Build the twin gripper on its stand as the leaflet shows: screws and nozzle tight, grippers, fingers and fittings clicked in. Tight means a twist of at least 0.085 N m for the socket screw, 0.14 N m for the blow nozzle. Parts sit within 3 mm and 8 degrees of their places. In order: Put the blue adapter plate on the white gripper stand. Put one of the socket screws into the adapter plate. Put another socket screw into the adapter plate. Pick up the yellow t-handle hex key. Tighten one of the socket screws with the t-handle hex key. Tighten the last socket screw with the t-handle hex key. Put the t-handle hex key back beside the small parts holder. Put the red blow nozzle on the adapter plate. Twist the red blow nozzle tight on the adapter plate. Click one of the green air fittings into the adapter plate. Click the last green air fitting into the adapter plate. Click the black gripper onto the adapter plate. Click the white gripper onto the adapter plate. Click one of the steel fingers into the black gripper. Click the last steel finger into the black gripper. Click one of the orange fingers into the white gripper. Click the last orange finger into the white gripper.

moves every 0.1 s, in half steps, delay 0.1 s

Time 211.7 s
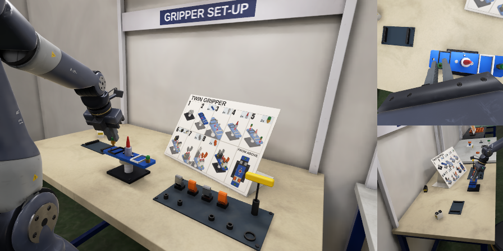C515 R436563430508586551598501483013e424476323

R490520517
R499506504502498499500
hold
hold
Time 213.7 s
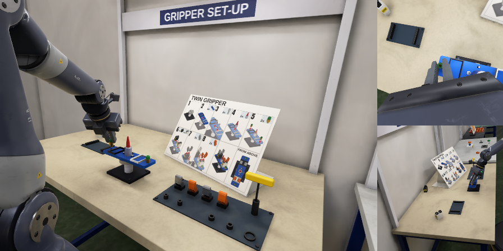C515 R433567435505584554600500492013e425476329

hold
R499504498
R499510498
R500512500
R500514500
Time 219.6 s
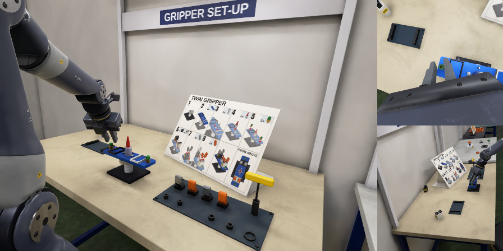C515 R433567436504584555600500492020e425476330

R499498498500500500480
hold
R502500499
hold
hold
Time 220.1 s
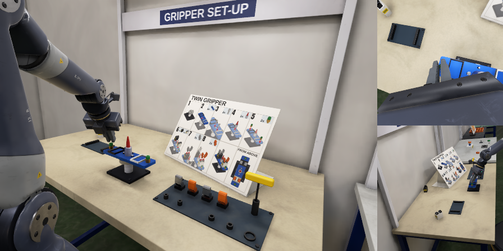C515 R433567435504584555600500492002e425476329

hold
hold
R500504500
R500510500
R501514498
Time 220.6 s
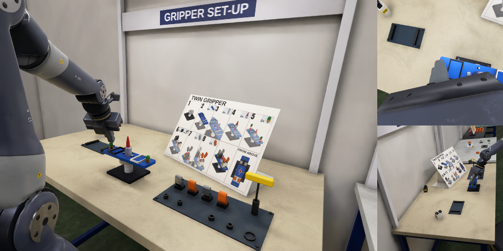C515 R433567436504584555600500492000e425476330

R501516498
R501522498
R501526498
hold
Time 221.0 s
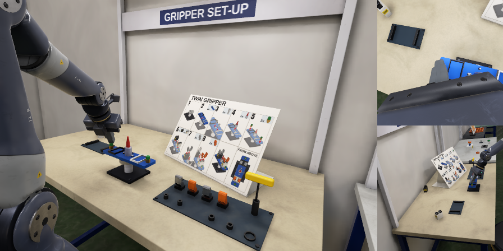C515 R433568436505583556600500492000e425476330

hold
R501516498
R501506498
R501498498
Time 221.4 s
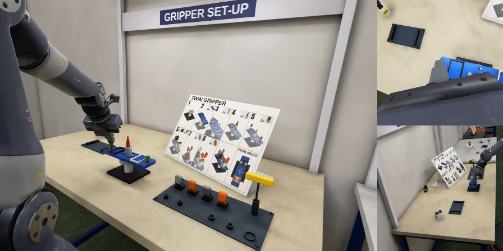C515 R433568436504583556600500492000e425476330

R501492498498500501520
R501492498
hold
R502498499
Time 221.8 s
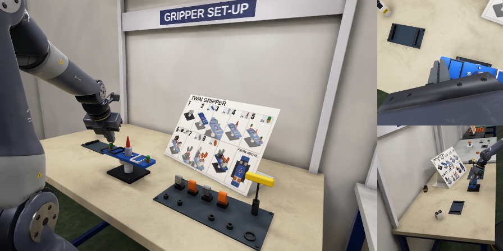C515 R433567435504583555600500492006e425476329

hold
hold
R500502500
R499508498
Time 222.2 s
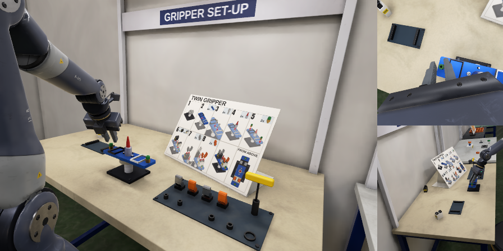C515 R433567436504583555600500492020e425476329

R501516496
R501520496
R501520496
hold
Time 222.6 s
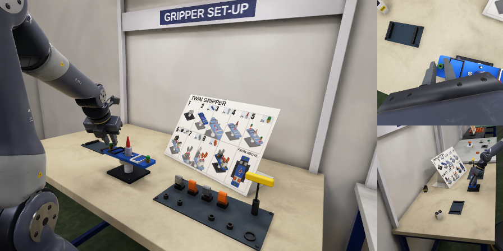C515 R433571435504583555600500492020e425476331

R501504498
hold
R500500500500500500480
R500500500
hold
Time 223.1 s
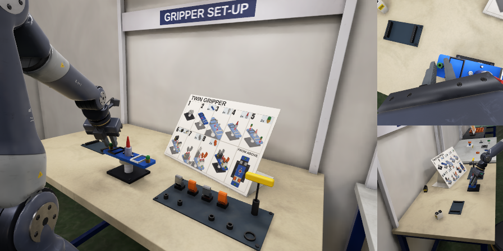C515 R433571435504583555600500492020e425476331

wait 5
R501496498
R501494498
hold
hold
R501496498
R501498498500500500510
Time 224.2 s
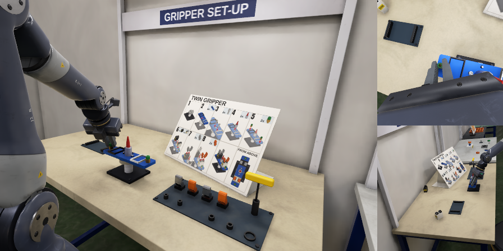C515 R433571435504583555600500492013e425476331

R502498499500500500507
R502500499
hold
hold
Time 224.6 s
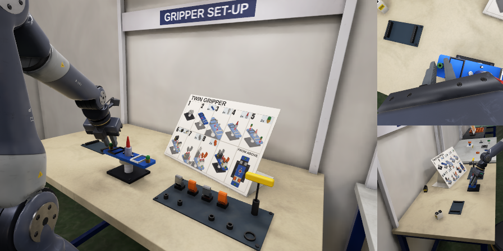C515 R433571435504583555600500492020e425476331

hold
R503478503
R507458510502502499540
R521454537502504499540
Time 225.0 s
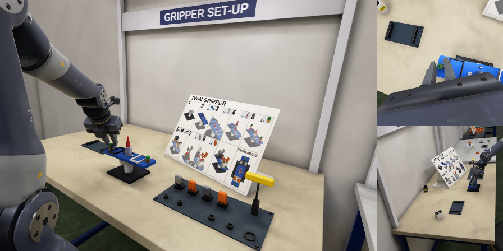C515 R433568436504583555600500492020e425476331

R538468564504508499540
R548490586504510499538
R556504598503510497500
R558512606505510496500
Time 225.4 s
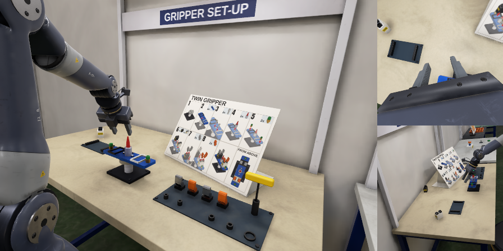C515 R442563450508582556599500486055e426477339

R560514605506510498500
R559514603506510498500
R559514602508510498500
R558514600508510498500
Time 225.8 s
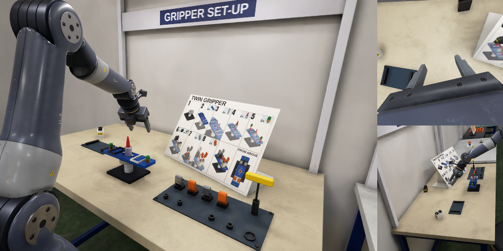C515 R456567476514580558597499478070e432484366

R563516600508510498500
R565514595508510498500
R571514594508510498500
R578514590508510500500
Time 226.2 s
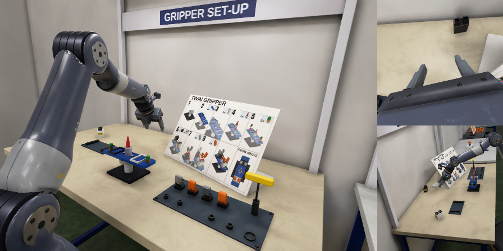C515 R468570495519577560596499471070e437493380

R584514580508510500500
R593512569508510498500
R593512554508510498500
R578508531
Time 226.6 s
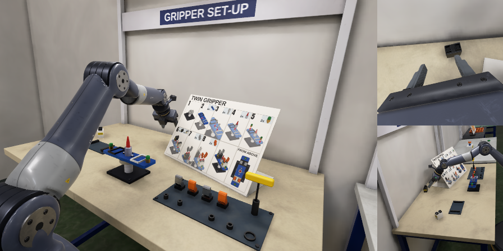C515 R487574512524575562593500464070e445508395

R558502514506504498500
R531498506
R511498501
hold
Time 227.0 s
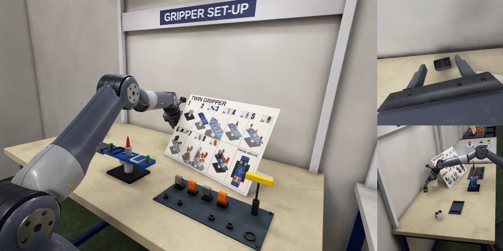C515 R497576515526573563592500462070e452517400

hold
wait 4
R499496496
hold
hold
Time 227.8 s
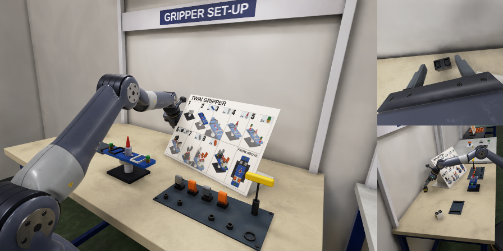C515 R497575515526573563592500462070e451517400

hold
R502514501498502501500
R506528507
R508534512500502500500
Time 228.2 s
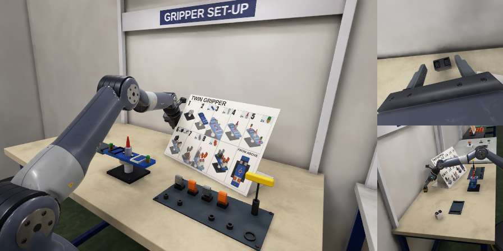C515 R497578516527573562592500461070e452519401

R508532514
R505526511
R504520505
R502510499
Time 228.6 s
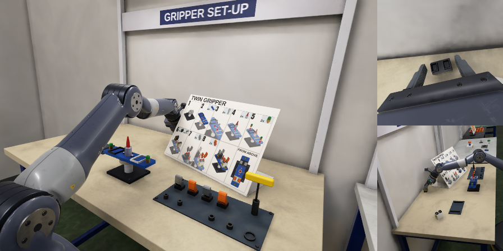C515 R499585519527573563592500460070e453524404

hold
hold
R499498498500500500460
R499498498500500500460
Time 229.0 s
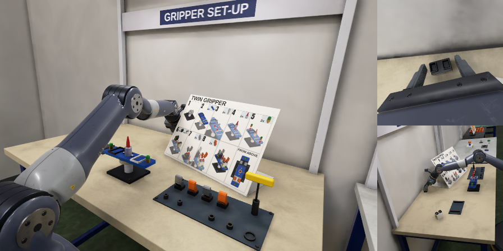C515 R499585519527573563592500460070e453524404

R499498498500500500460
R501498498500500500460
R501498498500500500460
R501498498500500500490
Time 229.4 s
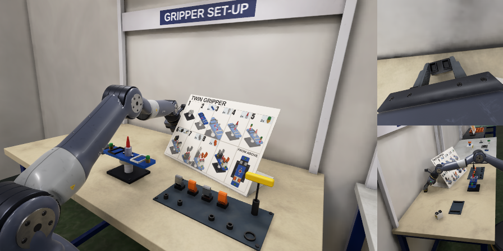C515 R499585519527573562592500460048e453525405

R501498498500500500490
R499498498500500500490
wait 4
R490482493500498500500
R475468486496492501500
R447462474492482500500
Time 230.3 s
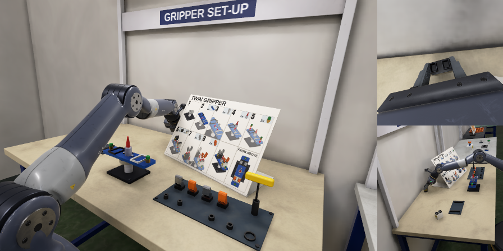C515 R496582518526574562593499462047e452522403

R419470459488472501500
R402470450487464500500
R400470442486462502500
R406470429488460501500
